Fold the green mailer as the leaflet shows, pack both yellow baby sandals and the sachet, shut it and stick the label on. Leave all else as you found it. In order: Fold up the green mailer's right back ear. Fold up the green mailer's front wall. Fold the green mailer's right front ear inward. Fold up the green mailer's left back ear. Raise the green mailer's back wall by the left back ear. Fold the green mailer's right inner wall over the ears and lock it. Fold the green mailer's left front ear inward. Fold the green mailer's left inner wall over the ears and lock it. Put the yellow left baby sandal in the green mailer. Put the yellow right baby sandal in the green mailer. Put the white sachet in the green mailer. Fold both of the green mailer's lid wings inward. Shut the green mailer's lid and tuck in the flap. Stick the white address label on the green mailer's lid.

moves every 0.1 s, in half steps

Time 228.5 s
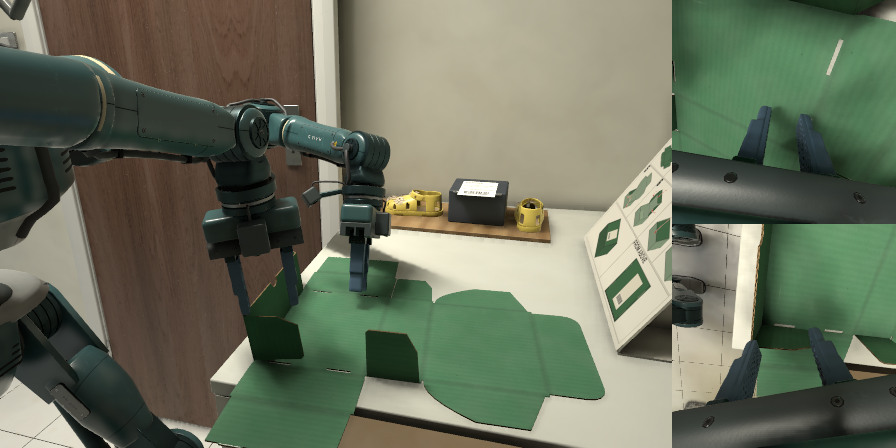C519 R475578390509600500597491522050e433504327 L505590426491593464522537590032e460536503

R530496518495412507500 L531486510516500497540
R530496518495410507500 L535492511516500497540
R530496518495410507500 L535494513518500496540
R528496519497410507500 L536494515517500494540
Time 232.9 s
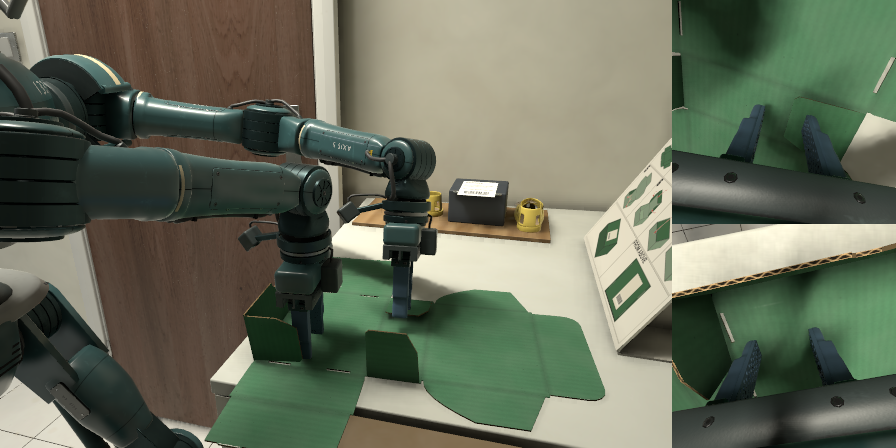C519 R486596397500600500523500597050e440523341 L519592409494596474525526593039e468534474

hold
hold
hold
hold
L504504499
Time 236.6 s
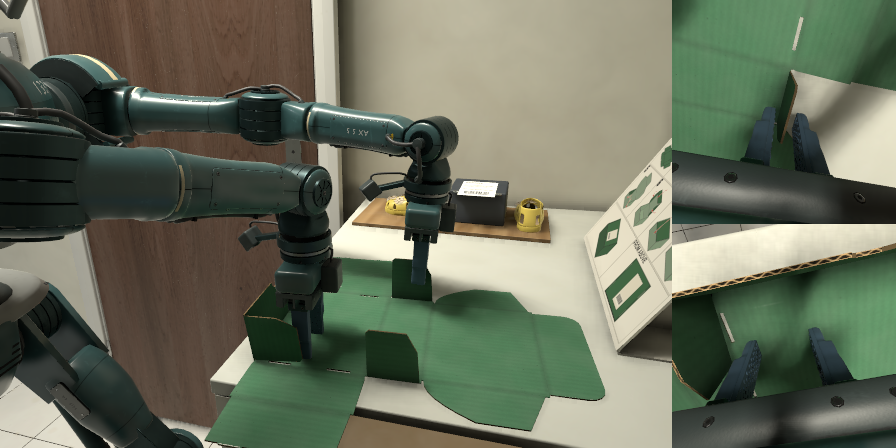C519 R486596397500600500523500597050e440523341 L528587426495600502525500597016e468528466

hold
L502502500500500500497
hold
L504504501500500502497
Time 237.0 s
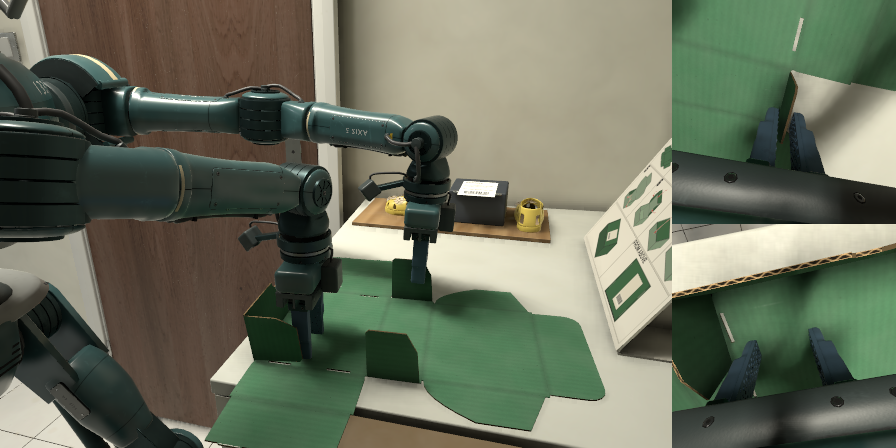C519 R486596397500600500523500597050e440523341 L528587426495600502525500597010e468528466

L504504499
L502504500500500500497
L502504500500500500500
L502504502500500500497
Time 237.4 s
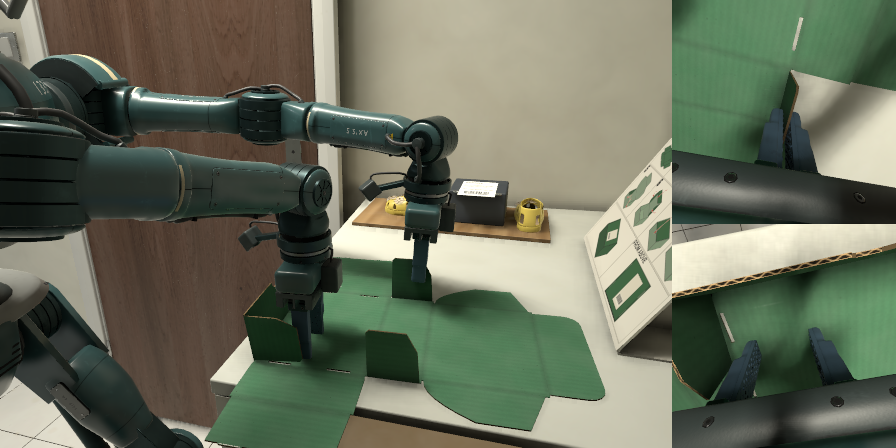C519 R486596397500600500523500597050e440523341 L528587426495600501525500597002e468528466

hold
hold
hold
L501498504498500488500
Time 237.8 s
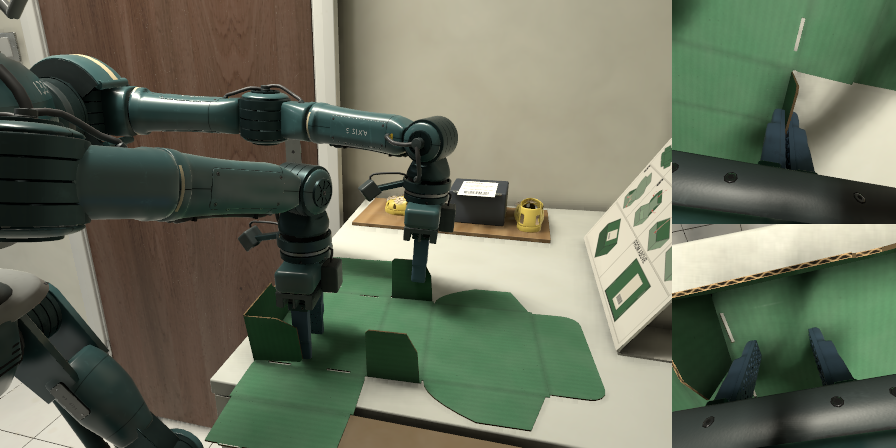C519 R486596397500600500523500597050e440523341 L528587425496600501525500597001e468528466

L497494505495500475508
L493492507493498465500
L491490508492498461500
L487490509489500453500
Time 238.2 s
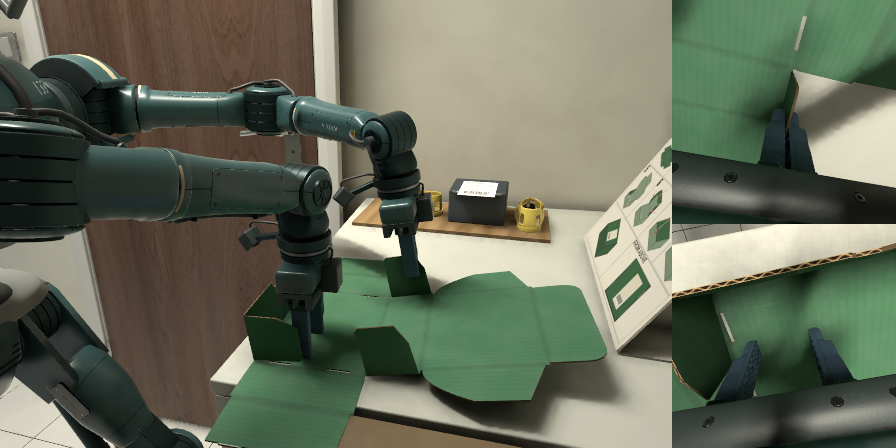C519 R486596397500600500523500597050e440523341 L526584426521598495525500597002e467527484

L484490509488500449500
L482490510488500451500
L475494509490498459500
L471496510493500467500
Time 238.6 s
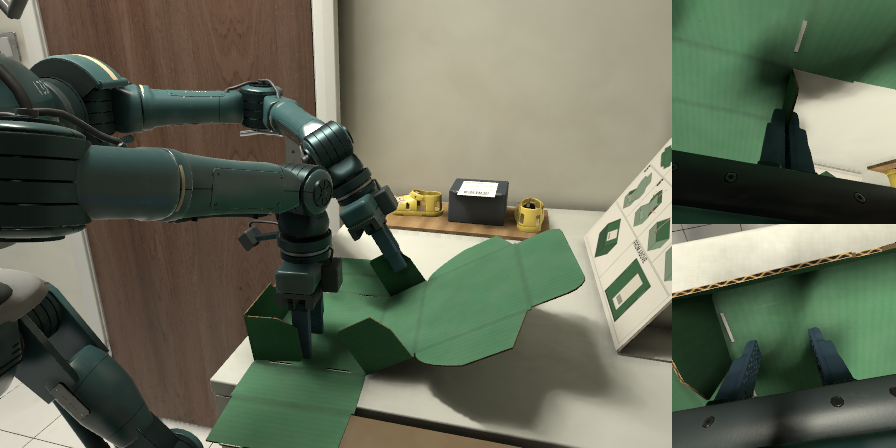C519 R486596397500600500522500598050e440523341 L521582428552584487525500597002e462527502

L461502510496500482500
L453510509500500498500
L449520508
L449530508
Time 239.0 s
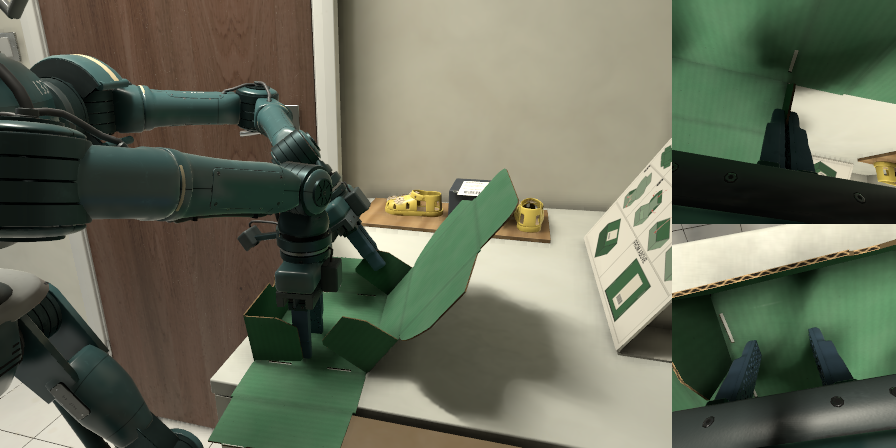C519 R486596397500600500522500598050e440523342 L513583430558581486524500597002e458528508

L453540508
L458548506
L474540503
L488528500
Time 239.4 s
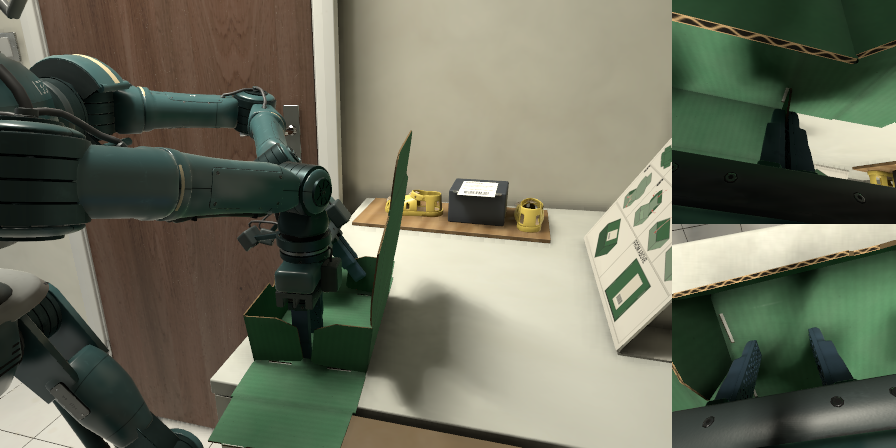C519 R486596397500600500522500598050e440523342 L506588432558581486524500597002e456531511

hold
hold
hold
L500516498499502496490e500498500
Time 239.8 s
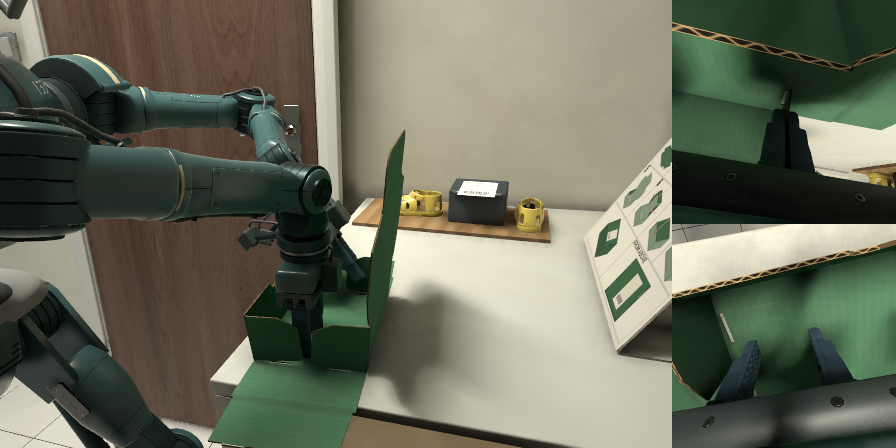C519 R486596397500600500522500598050e440523342 L506589432557581486524500597002e456531511

R499520496500502502490 L500518498498502490500e497504505
R499480496 L500516498498502492500
R499436496e496458489
R504396497502502498500e493436487
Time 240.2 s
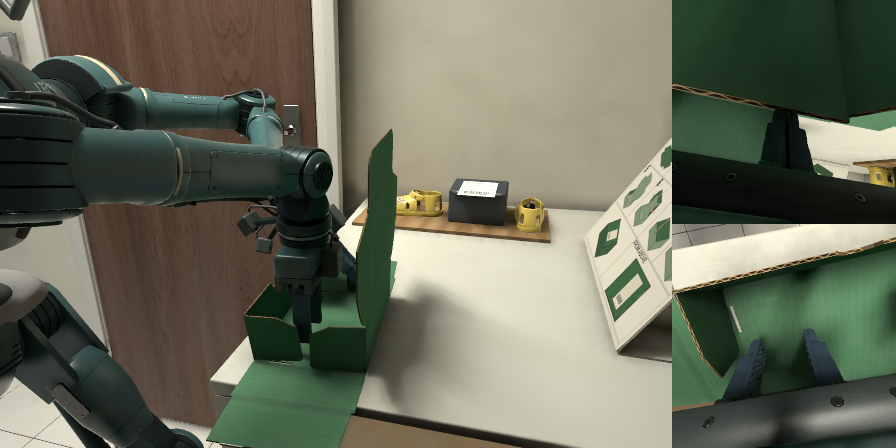C519 R486588397499600500522500597040e440519341 L506589432562577484524500597001e455532512

R500394490504502497460
R497428456511502492500
R496464419516502487500
R494484397521502483500
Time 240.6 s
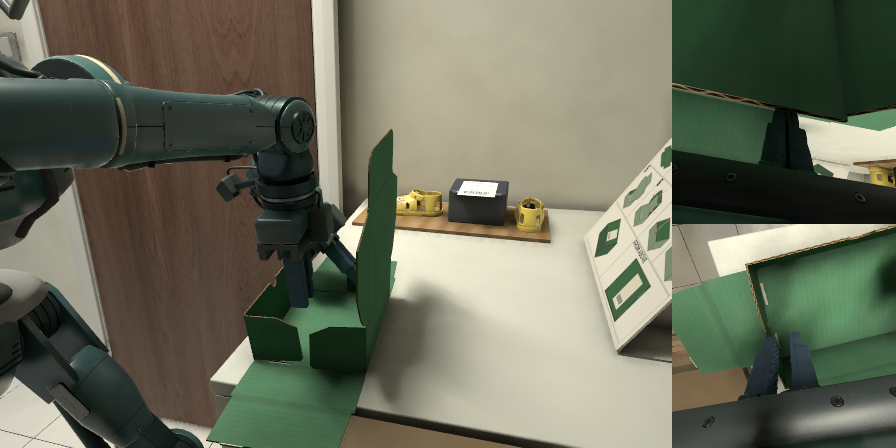C519 R485575386507599508523491597008e434511328 L506589432562577484524500597001e455531512

R493490395521502482500
R491498394521502483500
R489508396522502485500
R488524398520502488500e417528413
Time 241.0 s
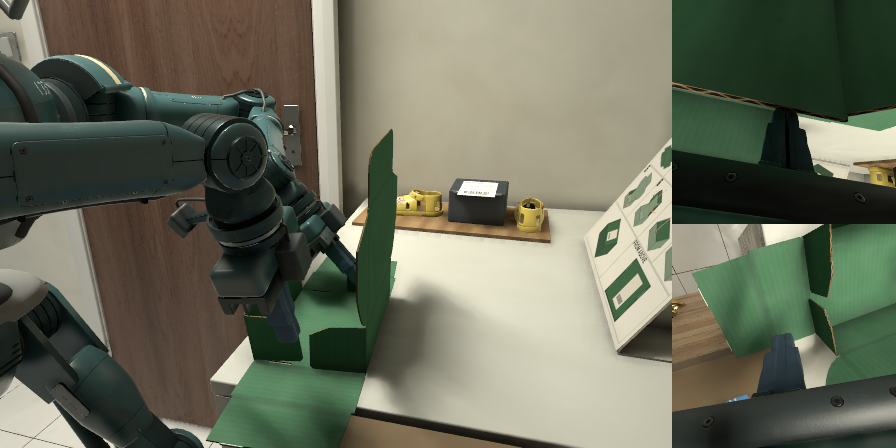C519 R483575364519595523523473594000e419514304 L506589432562577484524500597001e455531512

R484538401518502490500
R481550404519502492500
R480554412517502493500
R485566436511502494500
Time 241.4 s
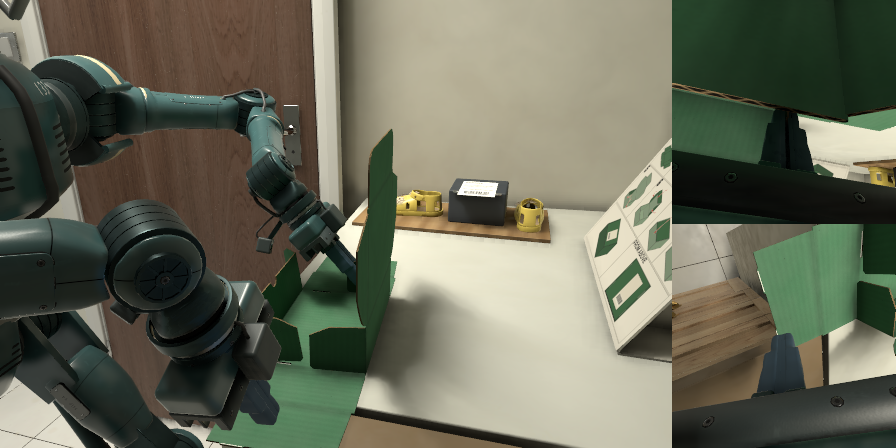C519 R478585345526590535522460589000e402522290 L506589432562577484524500597001e455531512

R493576467507500496500
R500586490
R502584500e514528509
R501554504
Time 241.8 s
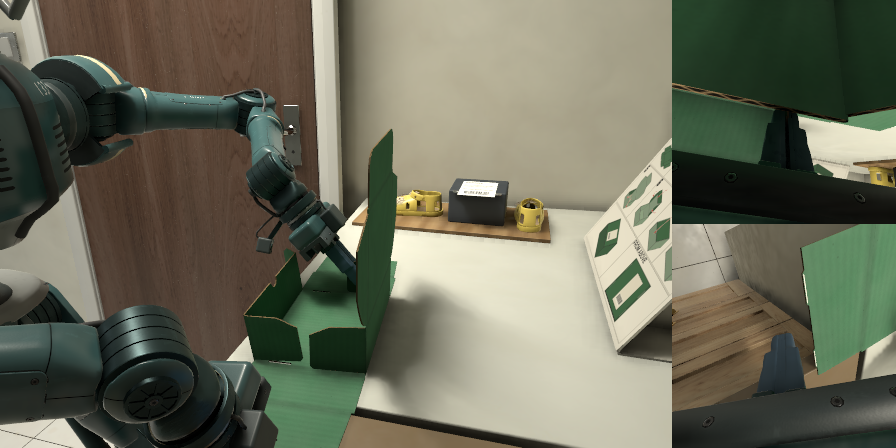C519 R478601343526589537521457588000e400529290 L506589432562577484524500597001e455531512

R500520500
hold
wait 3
R500500502
R498498502
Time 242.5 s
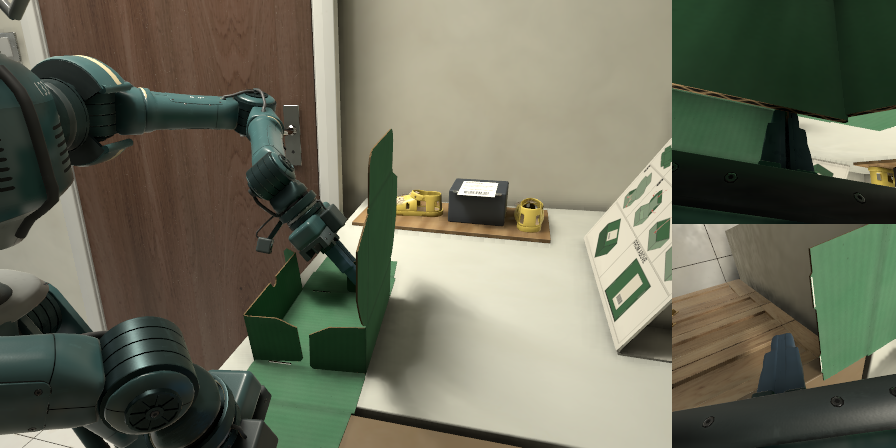C519 R478602343526589537521457588000e400530290 L506589432562577484524500597001e455531512

hold
hold
hold
R504500518500502500500
R507496533500502500512
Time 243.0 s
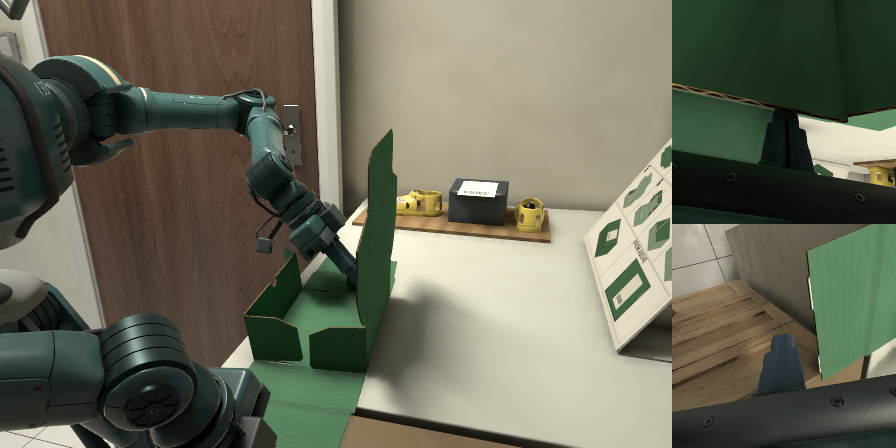C519 R478602344527589537522457588000e400530290 L506589432562577484524500597001e455531512

R506480531502502498500
R505462515503504495534
R505440515508506488500
R507430527514508481531
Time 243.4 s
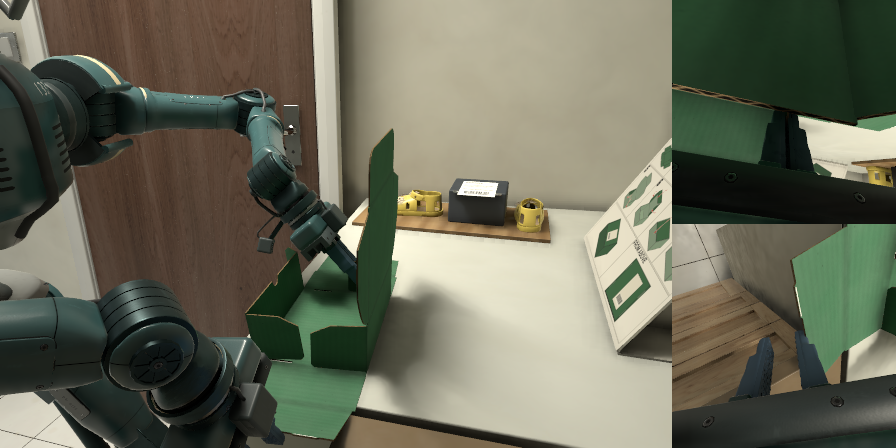C519 R478595348531587538523455586028e400528290 L506589432563576485523500597001e455531512

R511432543520510476500
R515440552524510477522
R517448562525508481500
R518460568525506485509e514502507
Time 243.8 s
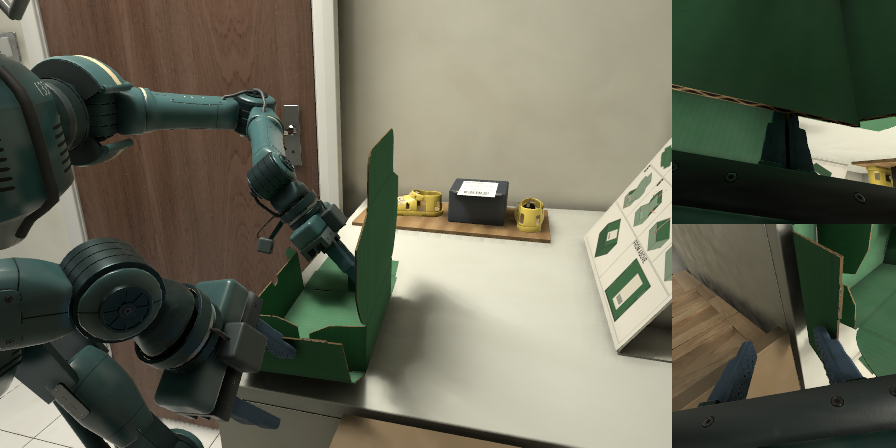C519 R481582359547575547520439577059e397527288 L506589432563576485523500597001e455532512

R519476574526506487500e523504512
R519488574524506489496e530516518
R517500576520506490500e533526520
R516506570512506489492
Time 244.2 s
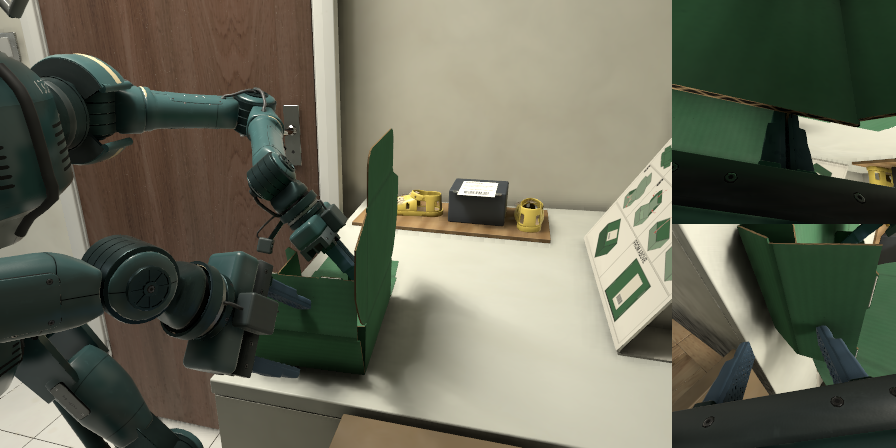C519 R485578374555561557517425564065e402530291 L506589432563576485524500597001e455531512

R514512560499504496500
R514508548488502500500
R509506527
hold
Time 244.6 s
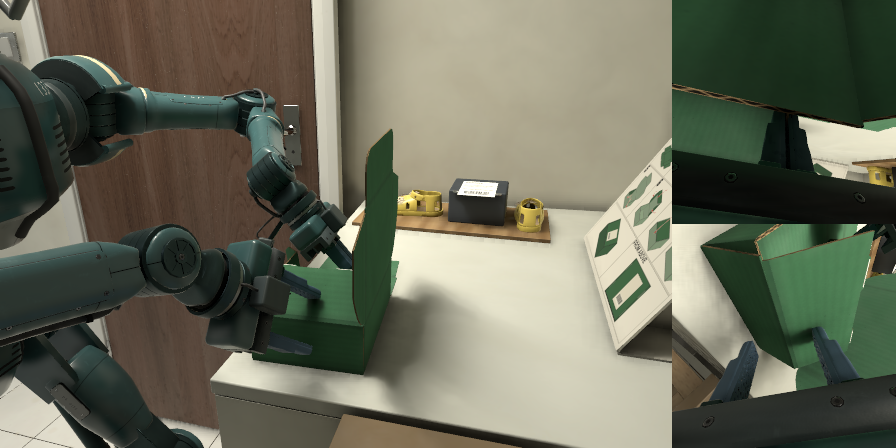C519 R487580384557562553517428567056e410533297 L506589432563576485524500597001e455532512

hold
hold
hold
R500506518495504503497
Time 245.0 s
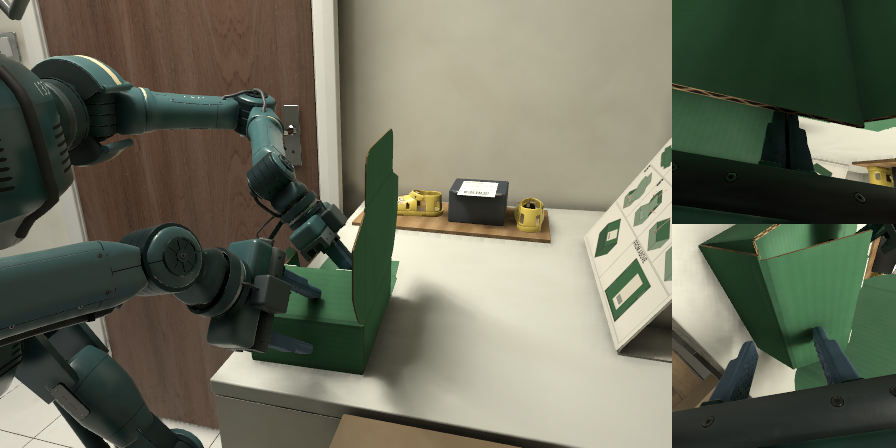C519 R487580384557562553517428567057e410533297 L506589432563576485524500597001e455532512

R500510533489506504500
R500512531477504507495
R500512512465500509500
R500510502461500510495
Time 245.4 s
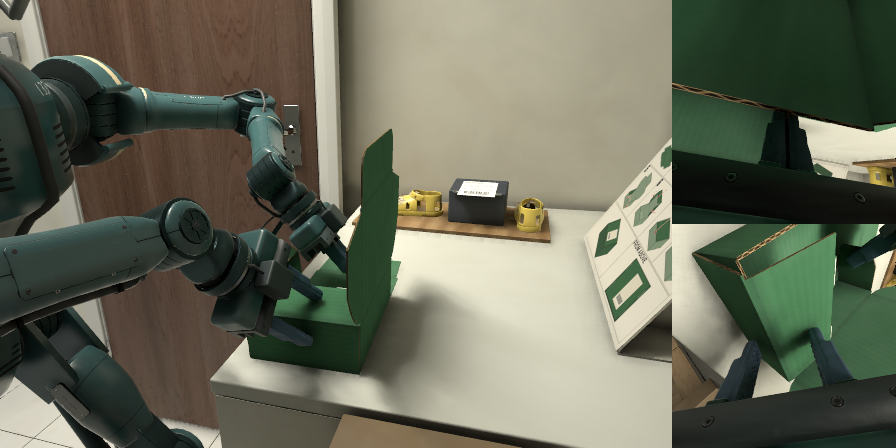C519 R487582388555572542521439576050e417532303 L506589432563576485524500597001e455532512

R500510502461500510500
R500510500459502510495
R500510500457502509500
R500510502456502507500
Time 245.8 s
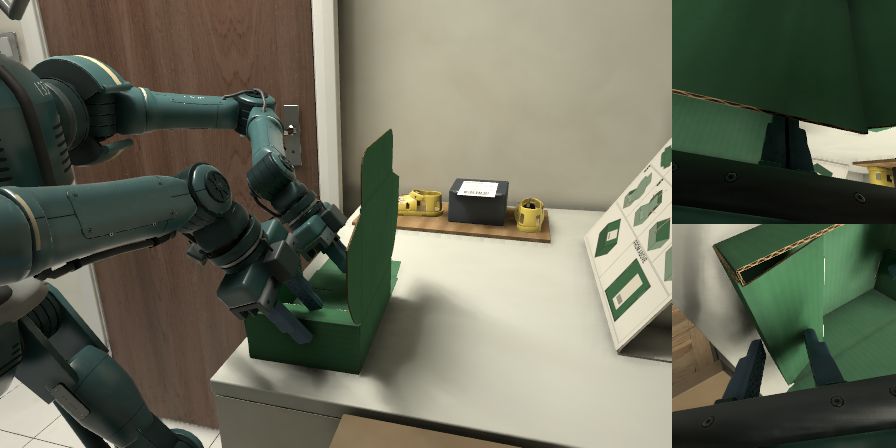C519 R487583388550585518525465590040e426525312 L506589432563576485524500597001e455532512

R500512502456502505497
R500520500456502503500
R500528498457500500496
R499532496473500497500
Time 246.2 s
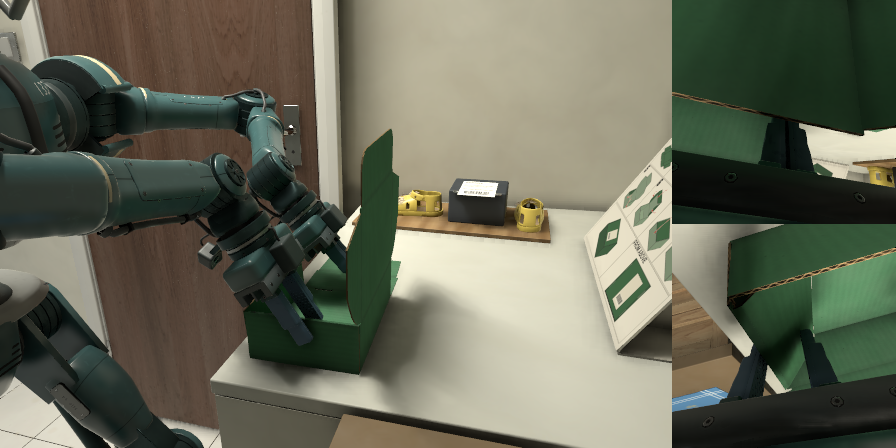C519 R487587388548587491526496596033e434521325 L506589432563576485524500597001e455532512

R500534498489500494495
R499530494
R497526495500500498495e500506498
R498514490
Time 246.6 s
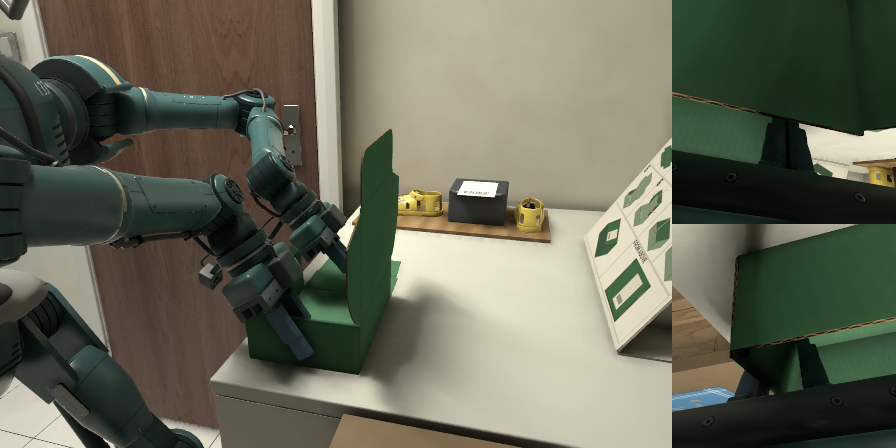C519 R487592387551585486527500596024e435523327 L506589432563576485524500597001e455531512

R498506492500500500495
R500500488
R500500488500500502495
hold
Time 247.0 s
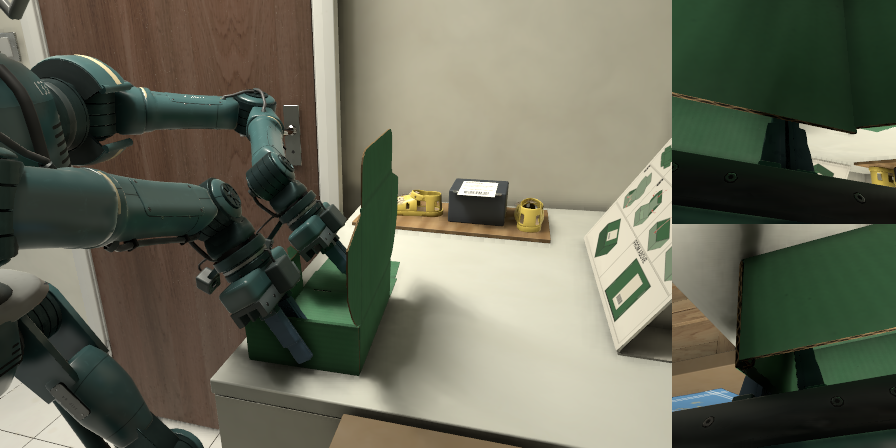C519 R486593386551585487527499596018e435522326 L506589431562576484525500597001e455531512

R499500496498500500495
hold
R500502498498500500495
R500508498
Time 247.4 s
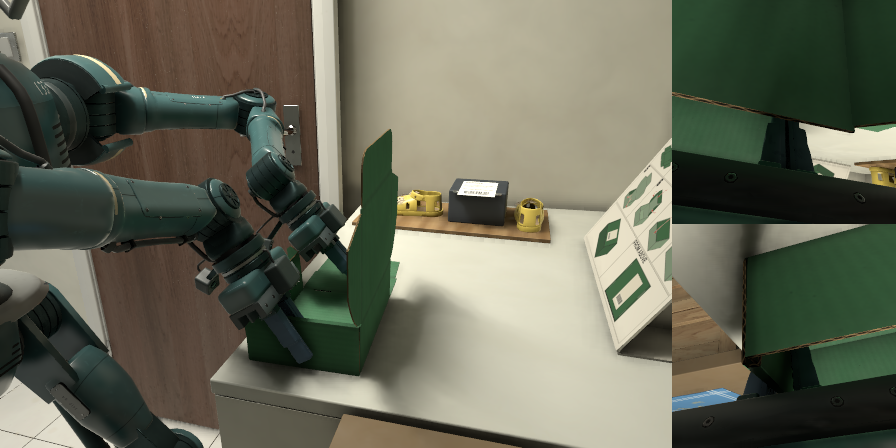C519 R486592385551585486527499596013e434522325 L506589431562577484525500597001e455531512

R500516500498500500496
R502524500
R502532502498500502497
R500540502
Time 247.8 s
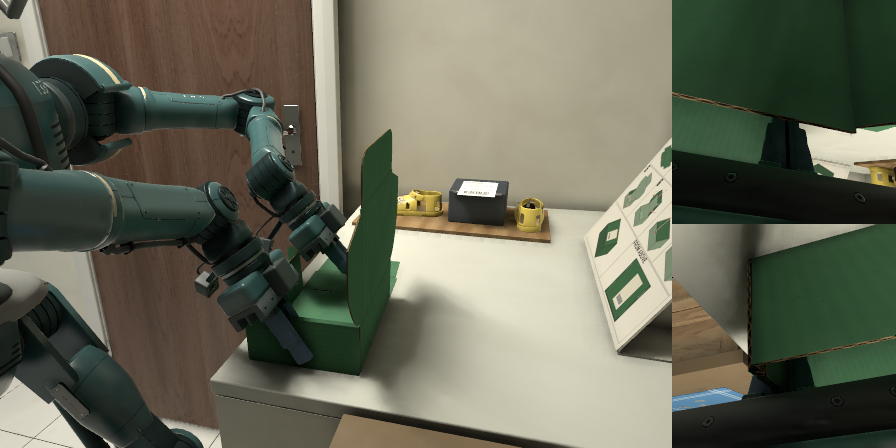C519 R486594385552584485527500596008e435523326 L506589432562576484525500597001e455531512

R502536502500498502497
hold
R502534502500498502500
hold
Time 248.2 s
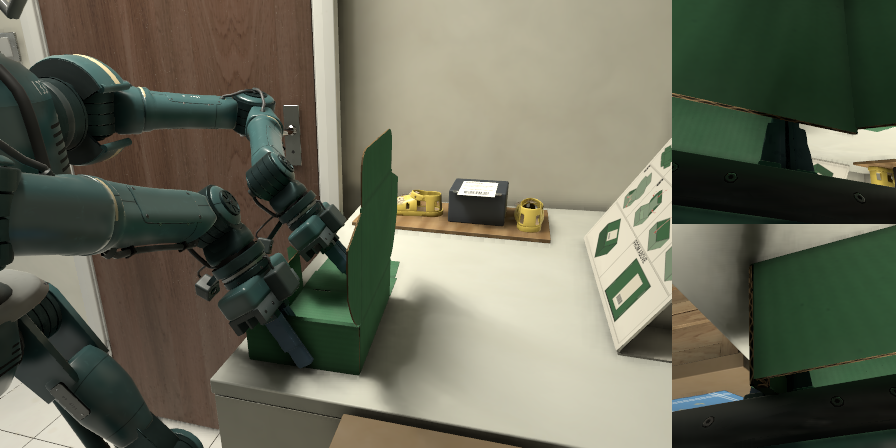C519 R486595385551585485527500596006e435524326 L506589432563576484524500597001e455531512

R503532504
hold
hold
R503536504
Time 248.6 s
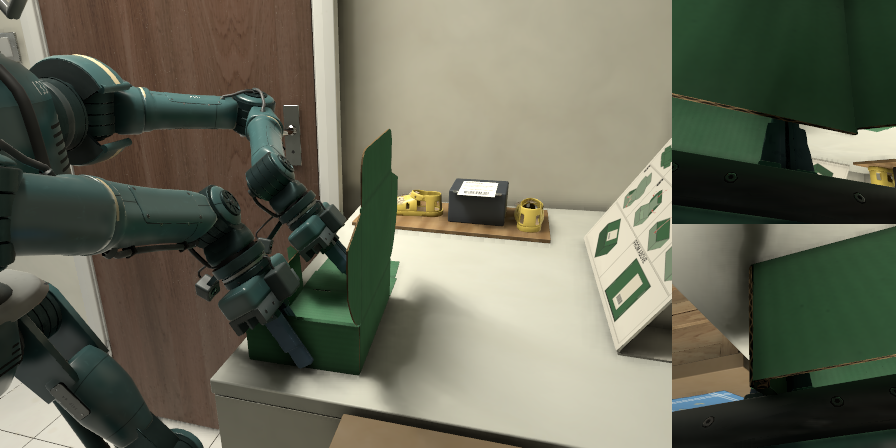C519 R486595385551585485527501596006e435524326 L506589432563576484524500597001e455532512

R503540504
R503542504
hold
hold
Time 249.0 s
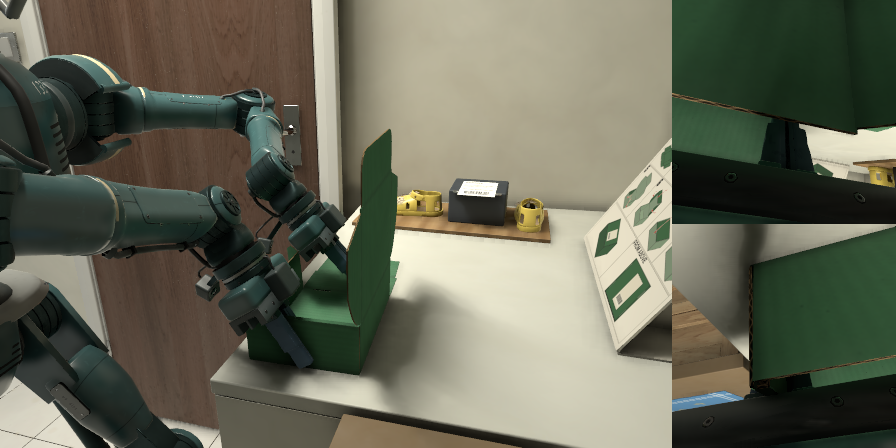C519 R486595385551585485527501596006e435524326 L506589432563576484524500597001e455532512

L504504499500500500500
hold
L504504499500500502500
hold
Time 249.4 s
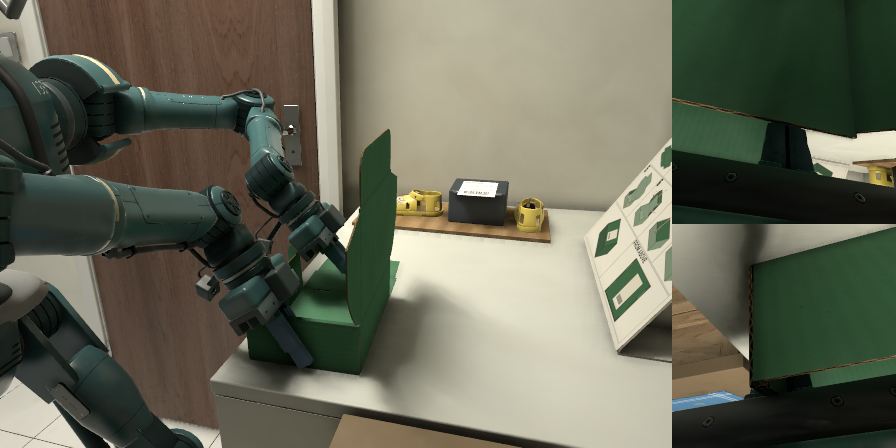C519 R486595385551585485527501596006e435524326 L506590432563576484524500597001e455532512

L504504499500500502515
hold
hold
hold
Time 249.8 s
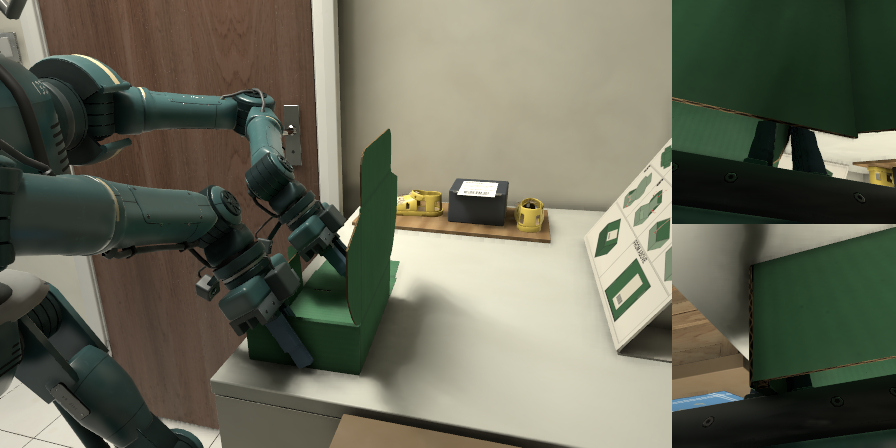C519 R486595385551585485527501596006e435524326 L506590432563576484524500597016e455532512

R503538504 L500490502501502504500
R503534504 L487452505501502506500
R503528504 L471428510500502510500
R503522504 L456436517500504520500
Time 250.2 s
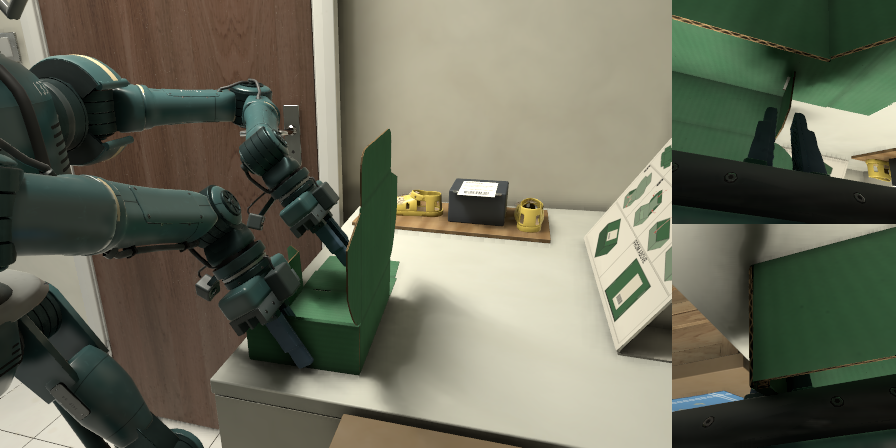C519 R486595385551585485527501596006e435524326 L501579433558579484525501597016e454527515

R503518504 L444464528498504533500
L433486534497504546500
L426498537494506552500
L422500540495508556500
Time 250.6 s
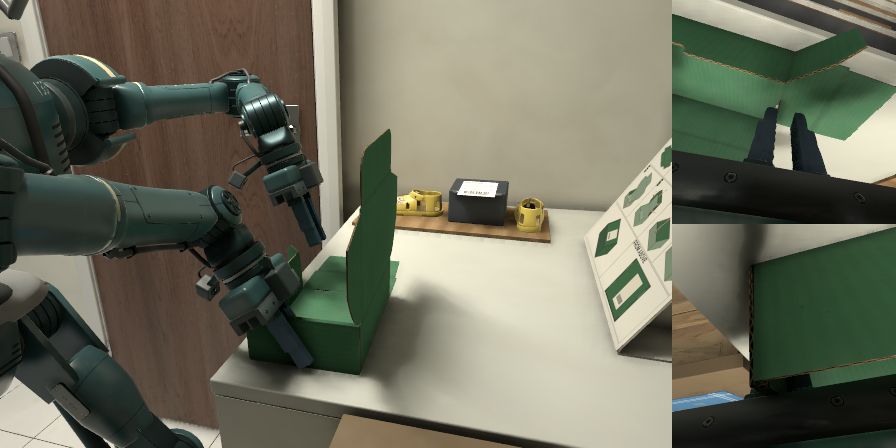C519 R486595385551585485527501596006e435523326 L487576441530593480527511595016e448523522

L422502538495508554500
L426504535496506552500
L436522529497504546484
L460556516498504529500
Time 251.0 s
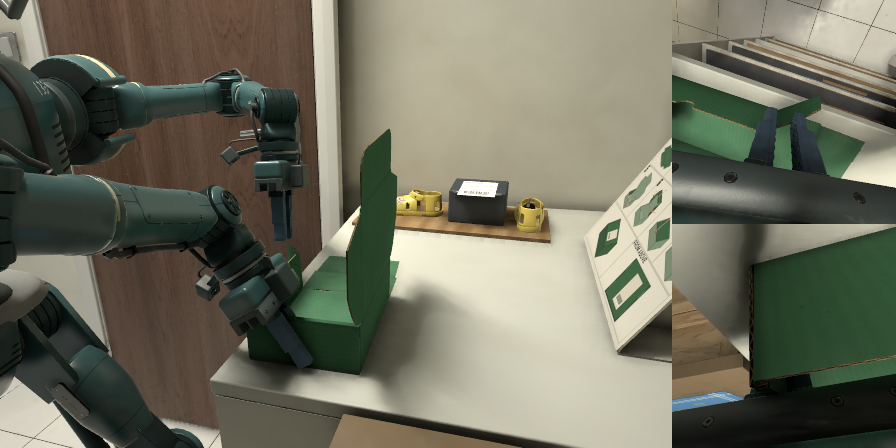C519 R486595385551585485527501596006e435523326 L473578447498597477526522594011e443523528

L478574504499502516500e498518502
R503516504 L492550502e502510498
L500516500e502498500
Le500498500
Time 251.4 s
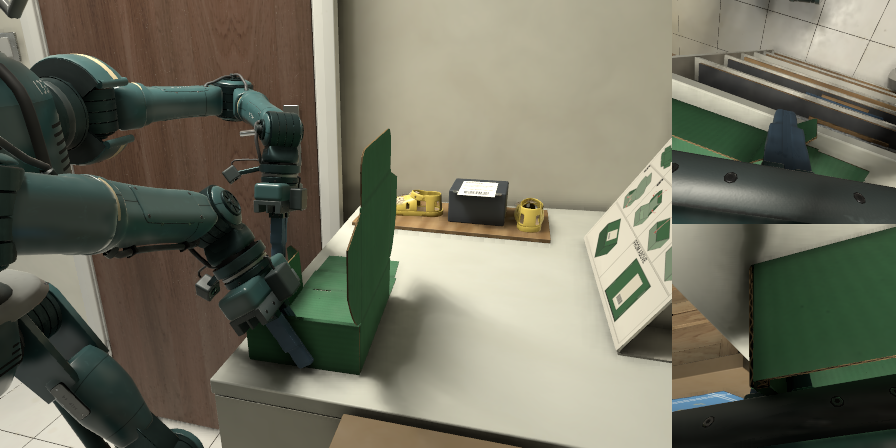C519 R486595385551585485527501596006e435523326 L471586447494597477526524594000e443525528

L502502500
hold
hold
hold
L532502516498502500500
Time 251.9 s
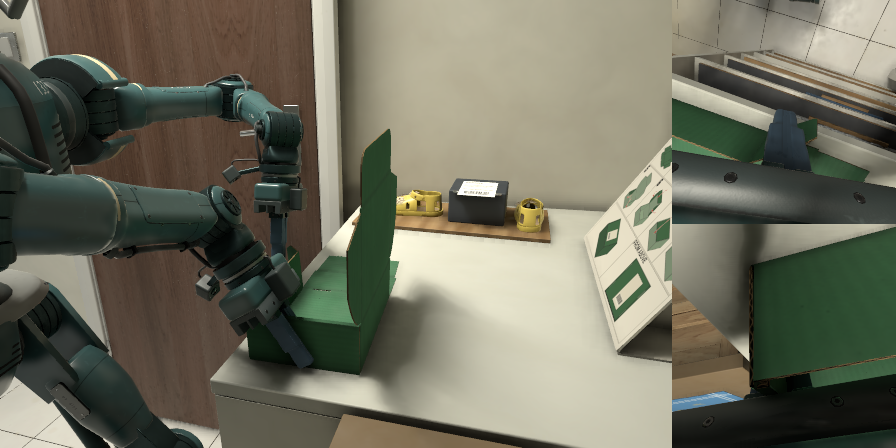C519 R486595385551585485527501596006e435523326 L471586447493597477525524594000e443525528

L563502528
L582502520
L583502496500502500500
L573502467
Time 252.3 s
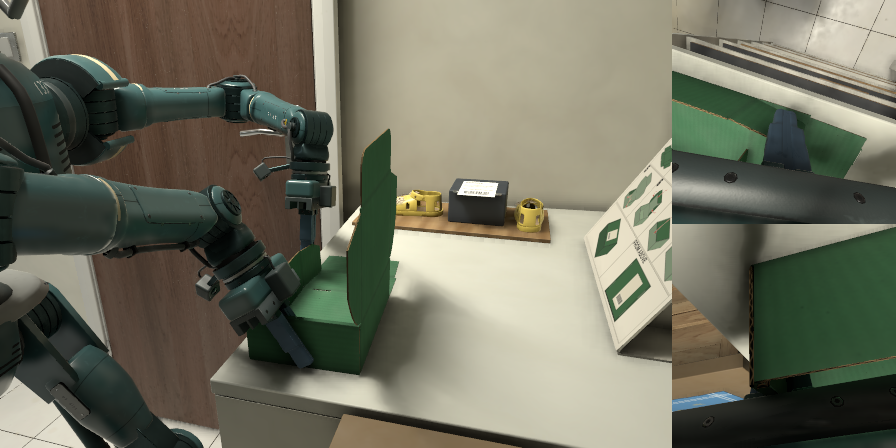C519 R486595385551585485527501596006e435523326 L485586450493597476527525593000e446526524

L558502445
L532502428
L510502420e540498445
L479502425e527492462
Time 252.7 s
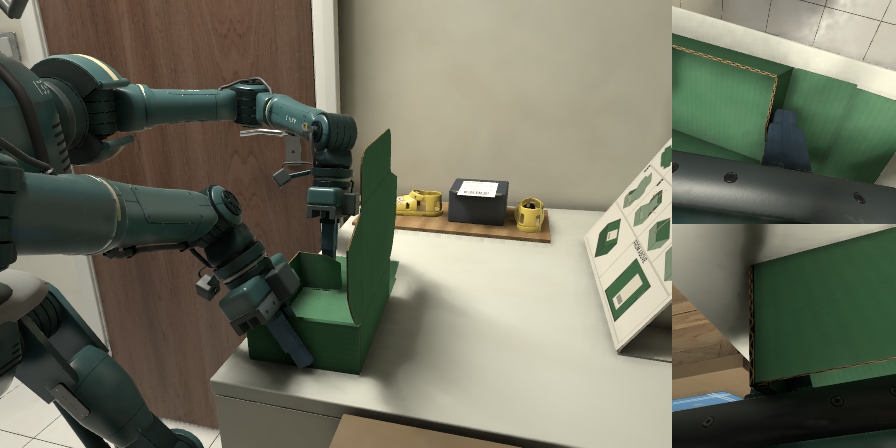C519 R486595385551585485527501596006e435523326 L492586437493597477527524593000e456527512

L459502437e516496476
L449502457
L456500476
L471502489
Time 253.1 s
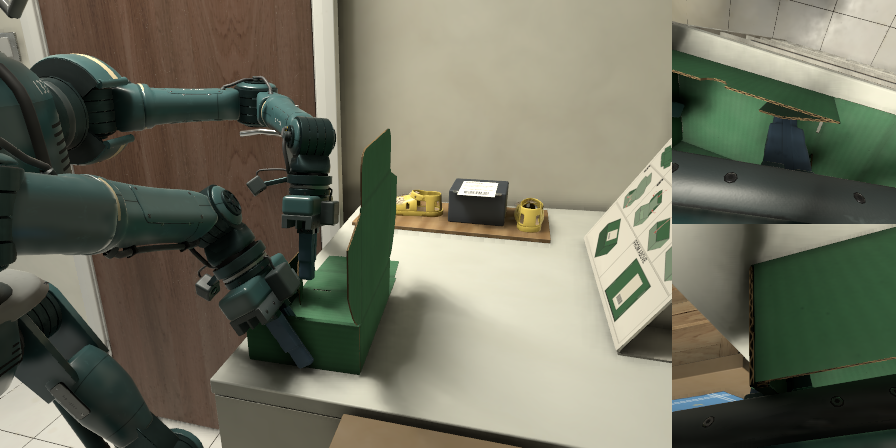C519 R486595385551585485527501596006e435523326 L483586427493597477527524593000e458526509

hold
hold
hold
L529494514
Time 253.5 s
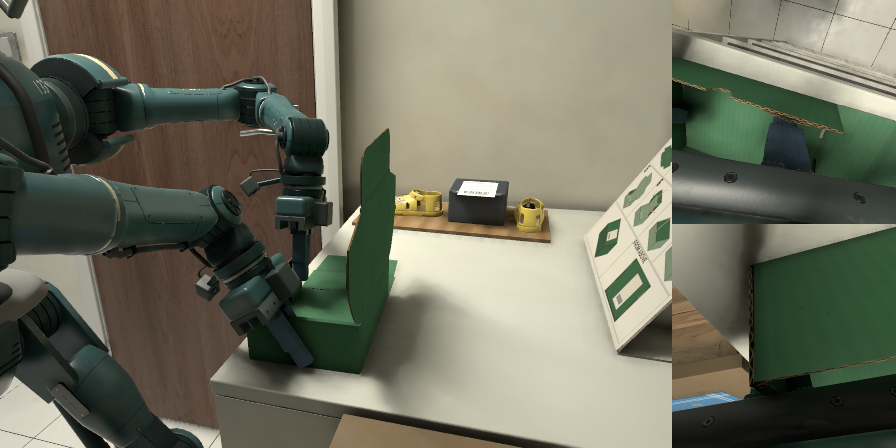C519 R486595385551585486526500596006e435523326 L482586427493597477527524593000e458526509

L555482532
L562458547
L553442559
L548456578499498496500
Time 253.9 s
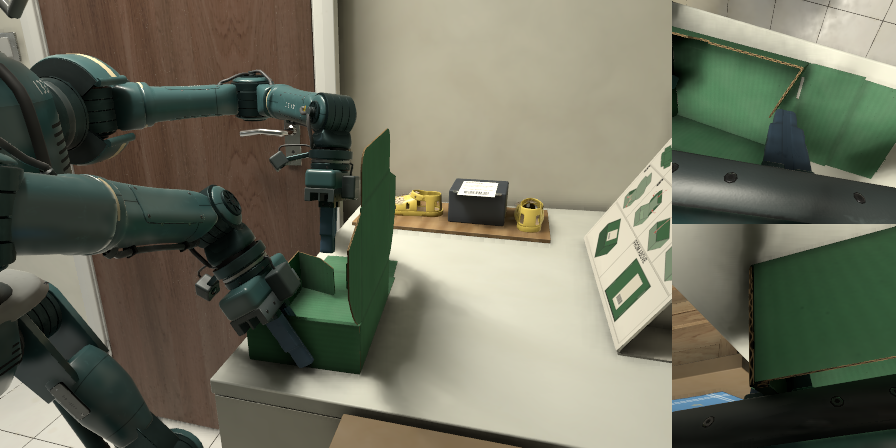C519 R486595385551585486526500596006e435523326 L494577437493597476527525593000e456523512

L550486594499498494500
L552508604500498492500
L552514604500498492500
R502514502504500499500 L552516606500498492500e470498535
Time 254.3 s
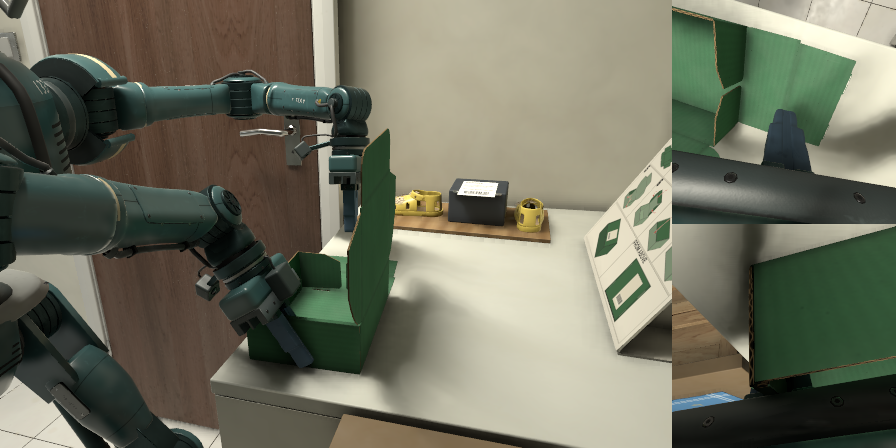C519 R486595385551585486526500596006e435523326 L504578458499597476527524593000e449524521

R502512502508500498500 L549520602498498492500
R502510502510500498500 L541530580499498494500
R502506502509502496500 L527548552501498496500
R502504502509500496500 L515566522
